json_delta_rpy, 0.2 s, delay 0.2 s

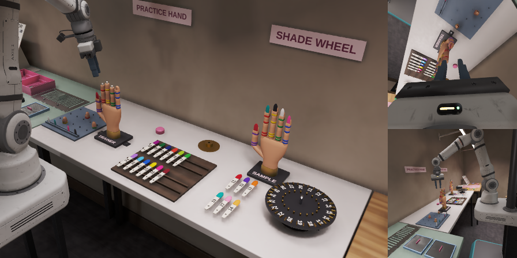R 506 137 1065, 12 -15 -98, 78 63 0, 27. Base. Camera -358 -896 1558, 72 49 -49, 58 -82 4

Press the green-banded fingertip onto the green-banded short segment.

{"arm": {"position": {"x": -0.3, "y": 7.6, "z": -52.4}, "rotation": {"roll": -0.4, "pitch": -0.7, "yaw": 3.6}}}
